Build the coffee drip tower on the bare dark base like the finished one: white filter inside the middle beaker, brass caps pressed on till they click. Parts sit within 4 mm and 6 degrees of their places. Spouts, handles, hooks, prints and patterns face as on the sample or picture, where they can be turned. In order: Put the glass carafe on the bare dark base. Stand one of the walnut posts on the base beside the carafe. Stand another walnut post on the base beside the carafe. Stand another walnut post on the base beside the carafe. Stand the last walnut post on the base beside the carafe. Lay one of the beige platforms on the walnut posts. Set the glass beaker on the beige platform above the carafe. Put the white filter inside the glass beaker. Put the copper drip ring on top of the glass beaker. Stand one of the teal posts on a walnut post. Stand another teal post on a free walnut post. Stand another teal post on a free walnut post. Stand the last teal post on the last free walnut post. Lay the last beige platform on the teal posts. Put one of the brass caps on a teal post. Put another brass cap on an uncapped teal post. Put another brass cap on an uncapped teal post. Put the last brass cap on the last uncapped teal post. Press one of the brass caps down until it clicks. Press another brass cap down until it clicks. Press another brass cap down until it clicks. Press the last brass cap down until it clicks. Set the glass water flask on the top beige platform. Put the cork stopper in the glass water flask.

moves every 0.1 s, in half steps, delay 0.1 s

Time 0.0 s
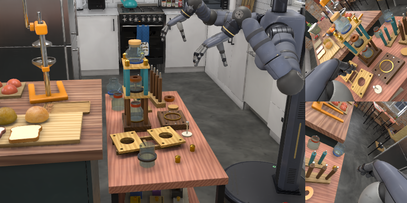C521 R530595724500600500401500515096t515488623i521606624m504606625r487607622l472604602e587575789 L562595604500600500599500484096t515512623i521394624m504394625r487393622l472396602e628602560

hold
R502500511
R507500529
R514500555
R521500578
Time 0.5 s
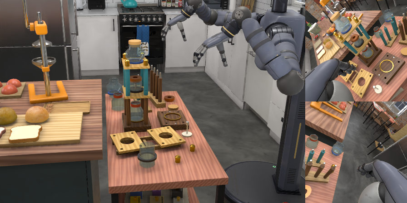C521 R531595728500600500401500515096t515488623i521606624m504606625r487607622l472604602e589575792 L562596603500600500599500484096t515512623i521394624m504394625r487393622l472396602e628602560

R523500589
R523500592
R518498578
R512500553
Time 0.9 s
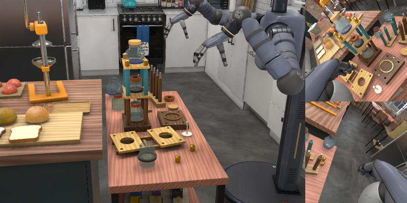C521 R536595746500600500401500515096t515488623i521606624m504606625r487607622l472604602e600577806 L562595604500600500599500484096t515512623i521394624m504394625r487393622l472396602e628602560

R507500529
hold
hold
hold
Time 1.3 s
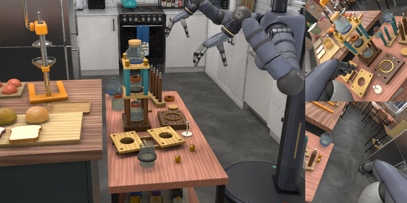C521 R537595753500600500401500515096t515488623i521606624m504606625r487607622l472604602e605578811 L562595604500600500599500484096t515512623i521394624m504394625r487393622l472396602e628602560

hold
R501500501 B502500504
B506500515
B511500531
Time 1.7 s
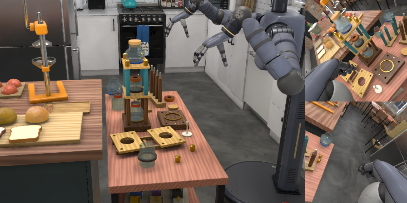C521 R537595752500600500401500514096t515488623i521606624m504606625r487607622l472604602e604578811 L562595603500600500599500485096t515512623i521394624m504394625r487393622l472396602e628602560

R496502496 L497502497 B516501545
L499502496 B520501556
R498500494 B523501563
L501500499 B525502568
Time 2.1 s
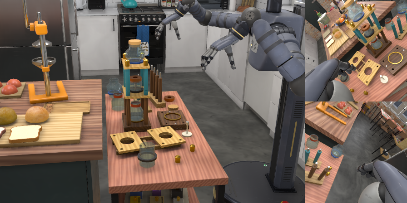C521 R523595736500600500400500502096t515488623i521606624m504606625r487607622l472604602e583578802 L567595591500600500600500498096t515512623i521394624m504394625r487393622l472396602e639602557

B526502570
R499500499 B526502567
B524501561
B520501554
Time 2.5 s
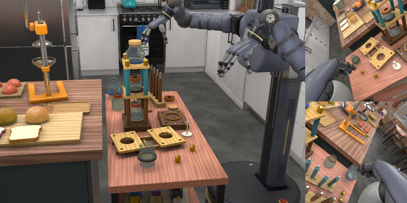C521 R506595704500600500402500481096t515488623i521606624m504606625r487607622l472604602e549578782 L580595572500600500598500519096t515512623i521394624m504394625r487393622l472396602e657602554

B516501545
R504498504 L503498503 B512501532
B506500516
R501500507 L497498503
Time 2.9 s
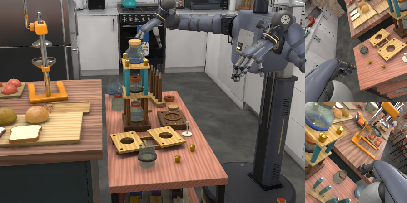C521 R497595681500600500406500467096t515488623i521606624m504606625r487607622l472604602e530578765 L590596561500600500594500533096t515512623i521394624m504394625r487393622l472396602e669602554

hold
R503498503
hold
hold
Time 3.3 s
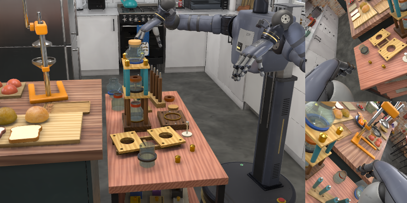C521 R498595682500600500406500467096t515488623i521606624m504606625r487607622l472604602e530578764 L590595562500600500594500533096t515512623i521394624m504394625r487393622l472396602e669602554

hold
hold
hold
hold
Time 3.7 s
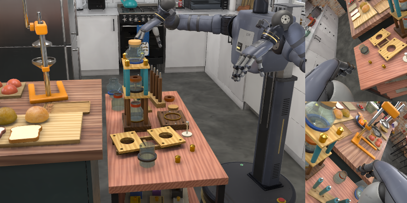C521 R498595681500600500406500467096t515488623i521606624m504606625r487607622l472604602e530578764 L590595561500600500594500533096t515512623i521394624m504394625r487393622l472396602e669602554

Ri501500500r500492501l500499501
Ri502500500m501500500r500462496l502480507
Rm502500500r502437471l505448498
Ri502500500m502500500r502447450l507438471
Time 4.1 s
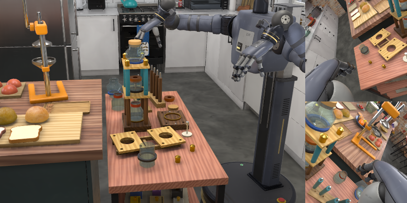C521 R497595681500600500406500467096t515488623i522605624m504606625r487593623l472599605e529578764 L590595561500600500594500533096t515512623i521394624m504394625r487393622l472396602e669602554

Rr502474452l505459452
Rr501496473l502487464
Rl500500483
Rr500500497
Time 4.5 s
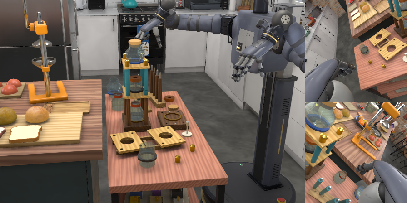C521 R498595681500600500406500467096t515488623i524605624m506606625r490540568l478538564e529578764 L590595561500600500594500533096t515512623i521394624m504394625r487393622l472396602e669602554

R493508498t500508501i500489501m500492500l501501497
R480522496t500512501i500485501m500488500r500500499
R464542492t500512501i500487500m500488500
R446562487500498500500t500512500i500496500m500488500l500500499
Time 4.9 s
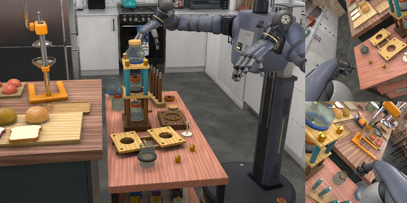C521 R494599681500600500406500467083t515497624i524592626m506597625r490540566l479539560e529579764 L590595561500600500594500533096t515512623i521394624m504394625r487393622l472396602e669602554

R436576485t500506500i500495500m500495500
R430580485t500506500m500495500
R430582485t500505500i500498500m500498500
R432582483t501515499i499494500m500492499r500500498l500500498
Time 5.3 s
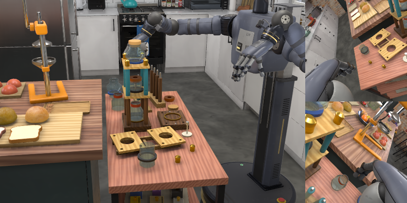C521 R480615677501600500406501466067t515506624i524587625m506589625r490540566l479539560e529585761 L590595561500600500594500533096t515512623i521394624m504394625r487393622l472396602e669602554

R433584485499498501500t500503500i500498500m500498500r500501500l501500500
R434586486t500497500i500501500r500500501
R440584487i500503500r500500501l500500501
R451580487500498503500
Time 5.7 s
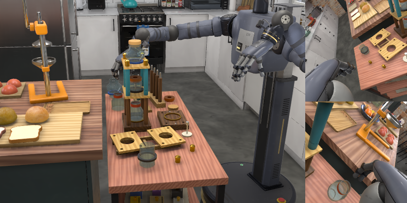C521 R465634674501600500406501465060t515510624i524585625m506586625r490540566l479539559e528593754 L590595561500600500594500533096t515512623i521394624m504394625r487393622l472396602e669602554

R468570491t500498500
R486550496
R497528500
R500510500
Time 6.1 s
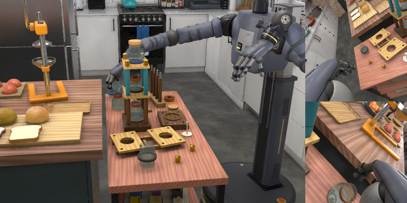C521 R460648672500600500407500464064t515508624i523586625m506586625r490540566l478539560e528598748 L590595561500600500594500533096t515512623i521394624m504394625r487393622l472396602e669602554

R500502500
hold
hold
R499510501t500505500i500495500m500495500
R497520503
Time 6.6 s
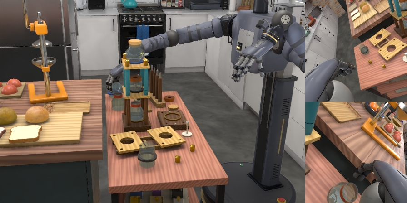C521 R459648672500600500407500464064t515508624i523586625m506586625r490540566l478539560e528599748 L590595561500600500594500533096t515512623i521394624m504394625r487393622l472396602e669602554

R499524501t500505500i500495500m500495500
R500524500t500504500i500495500m500495500
R500520500t500504500i500495500m500495500
R500514500t500504500i500495500m500495500
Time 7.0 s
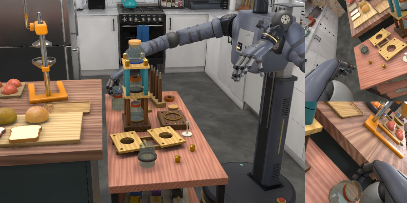C521 R459654673500600500407500464051t515514624i523579626m506579625r490540566l478539560e529601748 L590595561500600500594500533096t515512623i521394624m504394625r487393622l472396602e669602554

Rt500504500i500495500m500495500
Rt500504500i500495500m500495500
R499500501t500504500i500495500m500495500
Rt500499500i500495500m501500500
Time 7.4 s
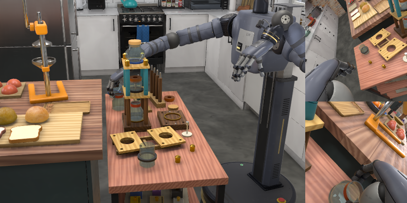C521 R459655673500600500407500464042t515518624i523574626m506574625r490540566l478539560e529602747 L590595561500600500594500533096t515512623i521394624m504394625r487393622l472396602e669602554

Ri500495500
Rt500503499i500499499m500498499
Rt500510499i500498499m500495499r500500498l501500499
R501496501t500511499r500500497l501500497
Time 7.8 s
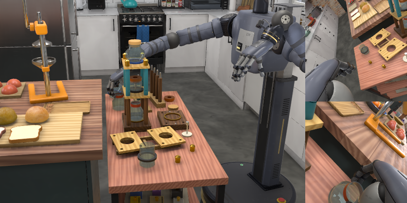C521 R459655673500600500407500464041t515516624i524570626m507573625r490540566l478539560e529602747 L590595561500600500594500533096t515512623i521394624m504394625r487393622l472396602e669602554

R503480500t500508499r500500497
R501462499t500509499i499496500m499495499r500500497l501500497
R509436495t501510498i499495499m499494498r500500497
R519416491t501511498i499494499m500493498r500500497l500500498
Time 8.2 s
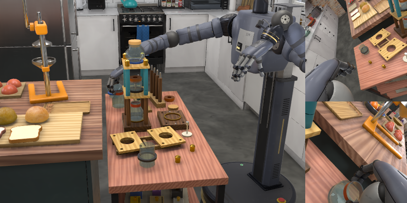C521 R459651673500600500407500464038t515519624i524571625m507573626r490540563l479539557e528600748 L590595561500600500594500533096t515512623i521394624m504394625r487393622l472396602e669602554

R529406488t501512498m500493498r500500497l500500498
R541408485t501514498i500494499m500492498l500500498e494468505
R549410483r500501497l500501498e496472504
R556416485l500501498
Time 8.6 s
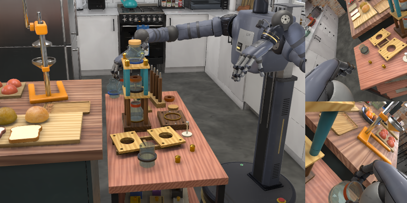C521 R467630670499600500407499464037t516519624i524570625m506572625r490540559l479539554e527593750 L590595561500600500594500533096t515512623i521394624m504394625r487393622l472396602e669602554

R564422488t500514497i499493498
R573428489
R582442486r499501499l500501499
R589458485
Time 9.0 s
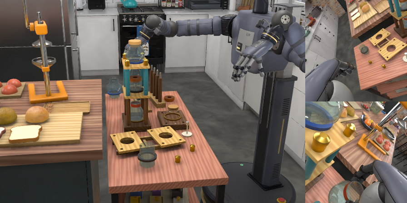C521 R482613667499600500407499464037t516519624i524570625m506572626r490541557l479540552e526586751 L590595561500600500594500533096t515512623i521394624m504394625r487393622l472396602e669602554

R593482481
R595504474i499494499r500502499
R590526466
R582542457
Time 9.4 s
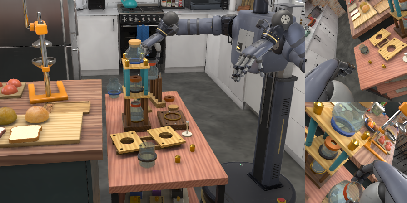C521 R502611662499600500407499464037t515519624i523570625m506572626r490542556l478541551e526584750 L590595561500600500594500533096t515512623i521394624m504394625r487393622l472396602e669602554

R571550448
R562552440e500534436
R553554434
R545554428
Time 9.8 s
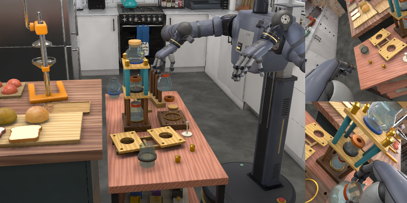C521 R518622650500600500407500464037t515519624i523570625m506572626r490543556l478541551e525590739 L590595561500600500594500533096t515512623i521394624m504394625r487393622l472396602e669602554

R537554424
R530556428e511516431
R519556449e508504452
R510550469e506506476
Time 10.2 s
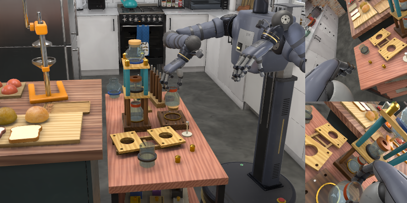C521 R525635634500600500407500464037t515519624i523570625m506572626r490543556l478541551e527595722 L590596561500600500594500533096t515512623i521394624m504394625r487393622l472396602e669602554

R505538488
R501528499
R501514501
R501504501
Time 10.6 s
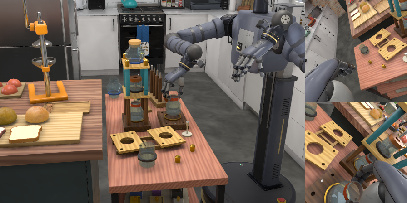C521 R526643631500600500407500464037t515519624i523570625m506572626r490543556l478541551e528597719 L590595561500600500594500533096t515512623i521394624m504394625r487393622l472396602e669602554

hold
hold
hold
R499506499503500500500
R498514494504500499500
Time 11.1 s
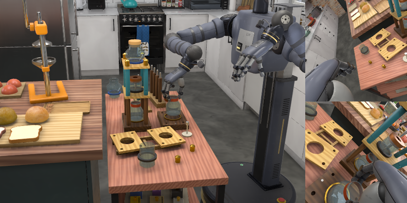C521 R526644631500600500407500464037t515519624i523570625m506572626r490543556l478541551e529597719 L590595561500600500594500533096t515512623i521394624m504394625r487393622l472396602e669602554

R499518496504500499500
R499518499
R500510500
hold
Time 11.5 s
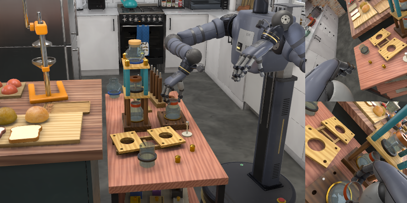C521 R526647630500600503407501464037t515519624i523570625m506572626r490543556l478541551e529599717 L590595561500600500594500533096t515512623i521394624m504394625r487393622l472396602e669602554

hold
hold
Rt500507499i500497499m500496498
Rt500499500i500499500m500499500
Rt500498500i500502500m500501500
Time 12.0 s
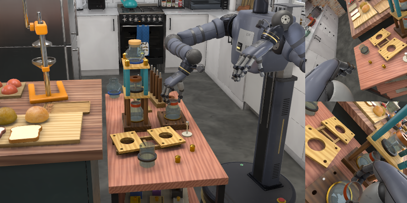C521 R526648630500600503407501464038t515519624i523570625m506572626r490543556l478541551e529599717 L590595561500600500594500533096t515512623i521394624m504394625r487393622l472396602e669602554

R500494500t500498500i500503500m500503500
R500482500t500497500i500504500m500504500
R501468501t500493500i500509500m500509500r500499502l500499502
R501464501t500495500i500509500r500497503l501497503
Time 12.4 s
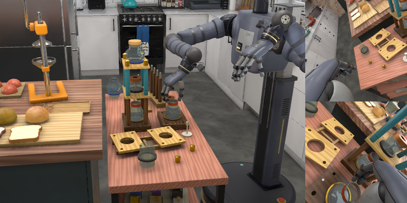C521 R526645630500600502407501464045t515515624i524574625m506576626r490543556l478541551e529598717 L590595561500600500594500533096t515512623i521394624m504394625r487393622l472396602e669602554

R500468500r500498506l501498505
R500482500r500499504
hold
Rr500500502l500500502
